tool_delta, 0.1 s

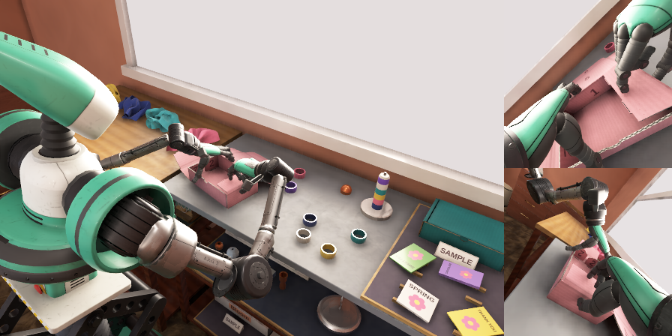R -45 726 975, -26 92 30, -62 -40 67, 26, tips 15 21 125, 15 80 125, 6 43 74, -10 40 66, -22 39 59. L -129 744 1069, 7 100 5, -73 9 -68, 96, tips 15 36 106, 21 -129 107, 4 -131 108, -13 -130 104, -31 -125 83. Base. Camera 1590, 0 56 83, 100 0 0

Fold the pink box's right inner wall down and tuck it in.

R498497507514500500483t501507499i501493500m500500498r500500499l501501499 L500505516492500500500t501498502i500504502m501519509r500501500l500500500 B500500500
